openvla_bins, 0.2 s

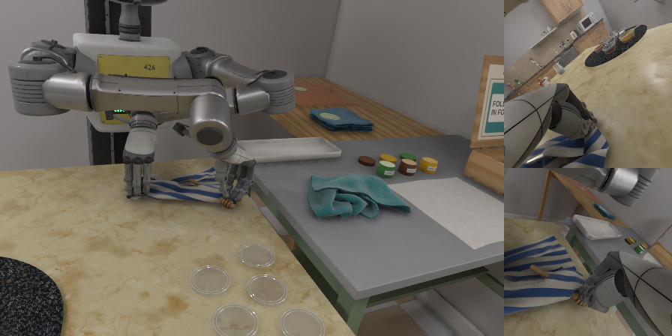R -54 59 893, -13 89 44, 60 -28 75, 0, tips 18 44 133, 25 55 136, 6 55 135, -11 55 131. L -280 53 892, -9 95 28, -20 -30 93, 0, tips 19 -51 132, 25 -58 137, 6 -51 133, -11 -51 131. Base. Camera 1245, 13 -89 -44

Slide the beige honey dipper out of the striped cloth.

128 128 128 128 128 128 1 128 128 128 128 128 128 128 128 128 128 128 128 128 127 128 128 128 128 0 128 128 128 128 128 128 128 128 128 128 128 128 128 128 128
